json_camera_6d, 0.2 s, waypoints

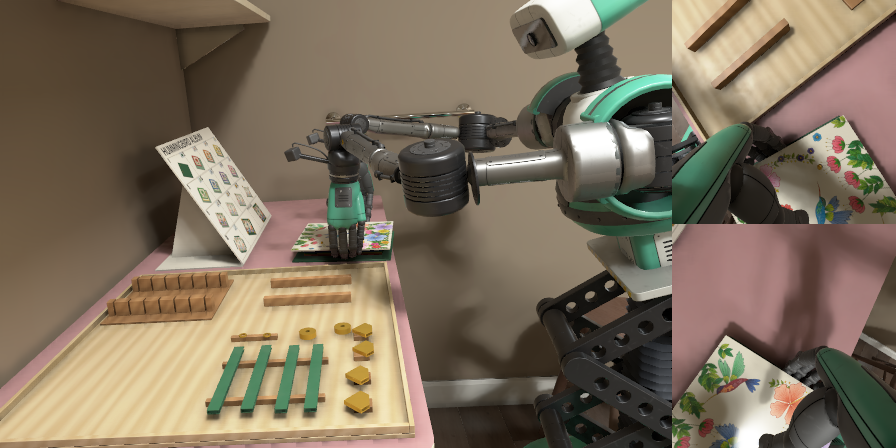R 28 -15 1348, -9 91 -40, 16 41 90, 70, tips 15 4 124, 21 89 125, 4 89 125, -13 90 122, -27 90 109. L 6 26 1206, 4 56 83, 1 -83 56, 70, tips 15 -4 124, 22 -89 125, 4 -89 126, -13 -90 121, -28 -92 108. Base. Camera 385, -7 -96 -26
{"right": {"position": [0.028, -0.015, 1.348], "rotation": [-0.982, -0.016, 0.187, 0.164, 0.408, 0.898], "gripper": 0.070, "thumb": [0.015, 0.004, 0.124], "index": [0.021, 0.089, 0.125], "middle": [0.004, 0.089, 0.125], "ring": [-0.013, 0.090, 0.122], "little": [-0.027, 0.090, 0.109]}, "left": {"position": [0.006, 0.026, 1.206], "rotation": [-0.999, 0.016, 0.033, 0.005, -0.830, 0.558], "gripper": 0.070, "thumb": [0.015, -0.004, 0.124], "index": [0.022, -0.089, 0.125], "middle": [0.004, -0.089, 0.126], "ring": [-0.013, -0.090, 0.121], "little": [-0.028, -0.092, 0.108]}, "base": [0.000, 0.000, 0.000]}

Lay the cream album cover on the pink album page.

{"right": {"position": [0.028, -0.014, 1.348], "rotation": [-0.982, -0.017, 0.187, 0.164, 0.408, 0.898], "gripper": 0.070, "thumb": [0.015, 0.004, 0.124], "index": [0.020, 0.089, 0.125], "middle": [0.004, 0.089, 0.125], "ring": [-0.013, 0.089, 0.122], "little": [-0.028, 0.092, 0.109]}, "left": {"position": [0.006, 0.027, 1.206], "rotation": [-0.999, 0.016, 0.033, 0.005, -0.830, 0.558], "gripper": 0.069, "thumb": [0.015, -0.004, 0.124], "index": [0.021, -0.089, 0.125], "middle": [0.004, -0.089, 0.126], "ring": [-0.013, -0.089, 0.121], "little": [-0.028, -0.091, 0.109]}, "base": [0.000, 0.000, 0.000]}
